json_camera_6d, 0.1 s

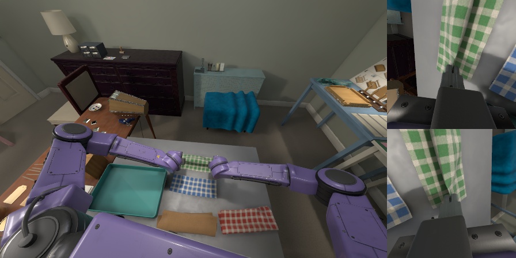R 126 203 733, 8 20 98, 13 -97 19, 2. L -82 180 753, 7 20 98, -12 97 -19, 2. Base. Camera 730, 0 -66 -75
{"right": {"position": [0.126, 0.203, 0.733], "rotation": [-0.988, -0.114, 0.101, 0.132, -0.973, 0.190], "gripper": 0.002}, "left": {"position": [-0.082, 0.180, 0.753], "rotation": [0.990, 0.109, -0.091, -0.125, 0.975, -0.186], "gripper": 0.002}, "base": [0.000, 0.000, 0.000]}

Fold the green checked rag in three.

{"right": {"position": [0.123, 0.224, 0.733], "rotation": [-0.988, -0.116, 0.098, 0.122, -0.991, 0.052], "gripper": 0.000}, "left": {"position": [-0.084, 0.200, 0.753], "rotation": [0.989, 0.111, -0.101, -0.117, 0.992, -0.054], "gripper": 0.001}, "base": [0.000, 0.000, 0.000]}
